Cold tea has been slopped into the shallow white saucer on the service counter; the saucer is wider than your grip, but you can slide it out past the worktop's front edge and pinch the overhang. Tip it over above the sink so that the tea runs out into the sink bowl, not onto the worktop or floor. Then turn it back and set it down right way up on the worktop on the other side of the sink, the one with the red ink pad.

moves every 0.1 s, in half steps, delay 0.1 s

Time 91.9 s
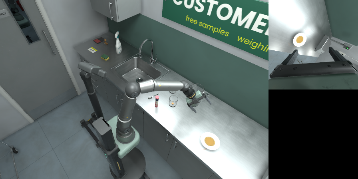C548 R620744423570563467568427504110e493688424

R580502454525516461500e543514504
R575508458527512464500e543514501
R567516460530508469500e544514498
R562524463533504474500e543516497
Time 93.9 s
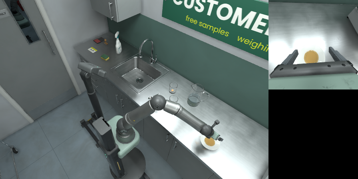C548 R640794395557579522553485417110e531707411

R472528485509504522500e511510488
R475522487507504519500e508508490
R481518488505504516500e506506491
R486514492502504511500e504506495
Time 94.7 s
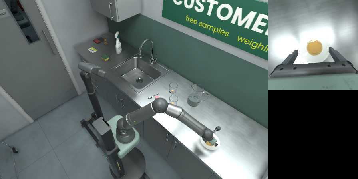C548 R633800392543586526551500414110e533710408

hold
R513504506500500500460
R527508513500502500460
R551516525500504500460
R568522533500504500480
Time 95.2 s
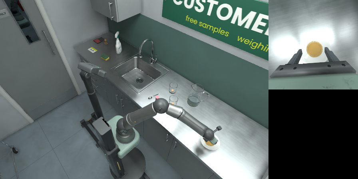C548 R638801394543587525550500413070e537714410

R577528536
R573528537500502500500
R558532528e539552506
R540536522500502500500e529542501
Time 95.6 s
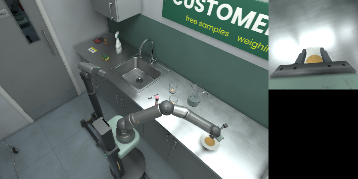C548 R654807402543587524549500413050e548727413

R525536513
R513532509
R500518500
R487508491
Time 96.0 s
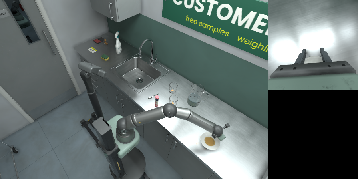C548 R658815404543587524548500412050e551732413

R474502485
R461500480
R449500471
R440500465
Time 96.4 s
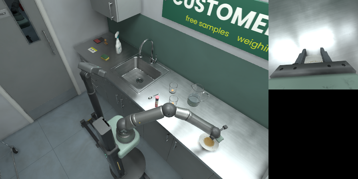C548 R652815401544587524548500412050e547725411

R434500463
R433500464e462456474
R435502465e463460471
R440502465
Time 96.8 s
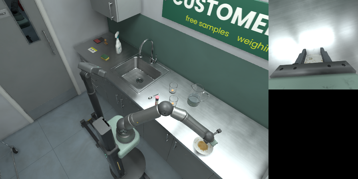C548 R637815393544587524548500412050e539716406

R453502475
R468500483
R483498492
R493490497
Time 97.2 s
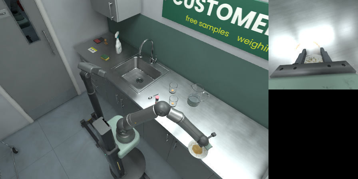C548 R628815388544587524548500412050e535712404

R499468498500502500500
R495448496504504500482
R481446488515510502500
R466458476527520505500
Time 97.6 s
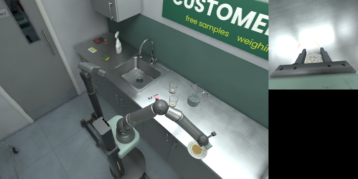C548 R627807387544586525546503411032e531708404

R450476465541530505500
R437490460551538506500
R431494454555542505500e465488441
R431496454558542506500
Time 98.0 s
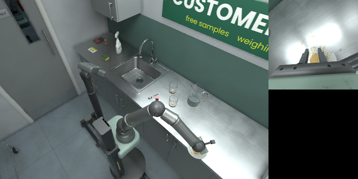C548 R615802379549577541522534409032e523704394

R431496451558542506500
R435498453556540507500
R442504456554536506500
R452512462552532507500
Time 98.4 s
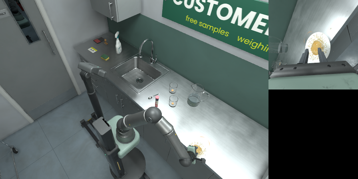C548 R600801368562558553492571430032e519705383

R463522471548526508500
R471530480545518507500
R482530486539512506500
R488528489531510504500
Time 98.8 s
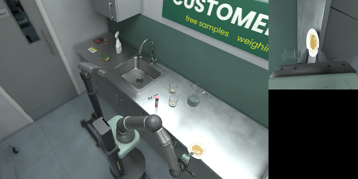C548 R592807362569542559478590463032e521712372

R491522494523506502500
R495514496514504500500
hold
hold
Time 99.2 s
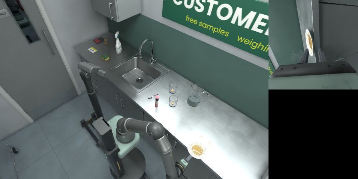C548 R590811361571533562475594478032e522716368

R500500500
hold
hold
hold
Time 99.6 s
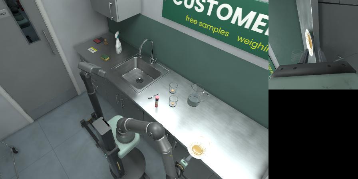C548 R590811361571533562475594478032e522716368

hold
hold
hold
hold
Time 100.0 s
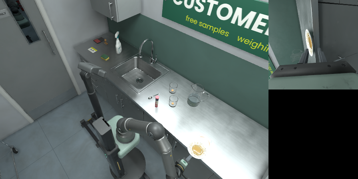C548 R590811361571533562475594478032e522716368

hold
hold
hold
hold
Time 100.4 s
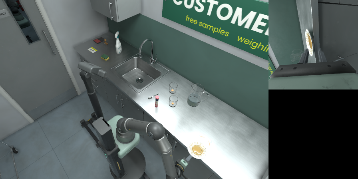C548 R590811361571533562475594478032e522716368

hold
hold
hold
hold
